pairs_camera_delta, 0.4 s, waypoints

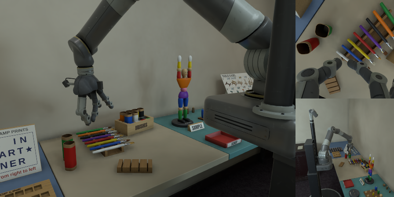R -228 78 833, 2 96 28, 29 -28 92, 12, tips 0 -19 176, 30 124 157, 0 16 178, -30 124 157. Base. Camera 403, 0 -98 -20

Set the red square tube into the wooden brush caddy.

position x=-49 y=+32 z=-79 rotation rx=-0.2 ry=-6.6 rz=-1.3 grip=+1 thumb thumb_x=+0 thumb_y=-1 thumb_z=+0 index index_x=+0 index_y=+0 index_z=+0 middle middle_x=+0 middle_y=-1 middle_z=+0 ring ring_x=+0 ring_y=-1 ring_z=+1 | base forward=+0 left=+0 turn_left=+0.0
